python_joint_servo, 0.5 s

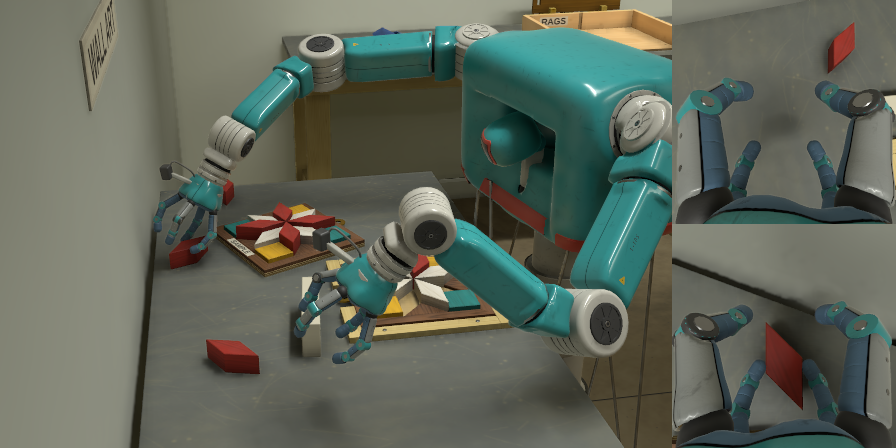R joints 81 44 -89 66 -107 43 -3, 691 -233 51, 56 9 -82, -47 -78 -41, 66, tips 0 -45 123, 45 0 123, 0 35 124, -35 0 123. L joints 39 29 3 97 -139 93 -52, 597 311 136, 58 -27 -77, 20 -87 46, 75, tips 0 45 123, 44 0 123, 0 -44 123, -44 0 123. Torso joints 436. Base. Camera 929 1269 759, -31 -85 -42, -93 35 -2
right.servo_j([1.420, 0.760, -1.556, 1.155, -1.860, 0.752, -0.045])
right.gripper.move(0.066)
right.move_thumb(0.000, -0.045, 0.123)
right.move_index(0.045, 0.000, 0.123)
right.move_middle(0.000, 0.035, 0.124)
right.move_ring(-0.035, 0.000, 0.123)
left.servo_j([0.681, 0.509, 0.058, 1.688, -2.428, 1.632, -0.909])
left.gripper.move(0.075)
left.move_thumb(0.000, 0.045, 0.123)
left.move_index(0.044, 0.000, 0.123)
left.move_middle(0.000, -0.044, 0.123)
left.move_ring(-0.044, 0.000, 0.123)
torso.move(0.436)
base.move(0.000, 0.000, 0.000)

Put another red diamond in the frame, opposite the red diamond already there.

right.gripper.move(0.050)
right.move_middle(0.000, 0.027, 0.121)
right.move_ring(-0.028, 0.000, 0.123)
left.gripper.move(0.076)
base.move(0.000, 0.000, -0.001)
